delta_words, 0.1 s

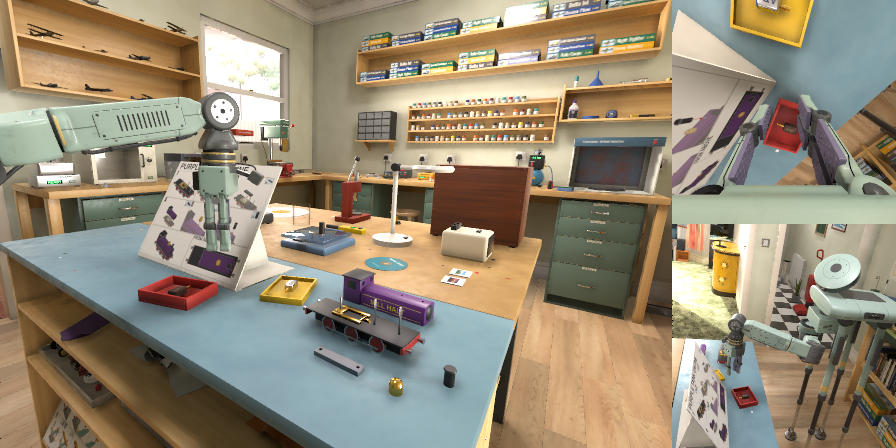R -227 172 659, 0 100 0, 3 0 -100, 35. Base. Camera 294, 0 20 98, 100 -2 0

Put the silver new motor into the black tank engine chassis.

R right 26 up 11 away 6 cw 21
